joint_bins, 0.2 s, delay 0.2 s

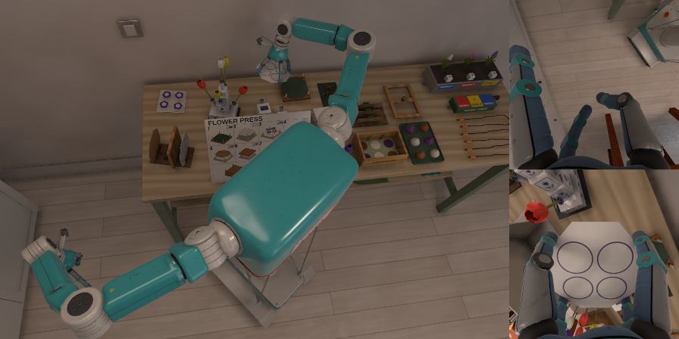R joints 72 88 -76 93 112 -78 134, 442 -441 261, -1 21 -98, -44 -88 -19, 126, tips 0 -71 124, 73 0 123, 0 73 123, -72 0 123. L joints 42 95 -64 86 -79 68 -89, 372 608 159, -1 -1 -100, 2 -100 1, 14, tips 0 14 123, 96 0 108, 0 -14 123, -96 0 108. Torso joints 587. Base. Camera -193 380 1390, 29 -34 -89, -71 -70 4

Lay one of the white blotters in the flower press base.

117 124 118 120 115 142 130 235 128 127 127 128 128 128 128 127 128 128 128 128 119 127 127 107 139 124 103 29 128 128 128 128 128 128 128 128 128 128 128 128 127 128 128 128
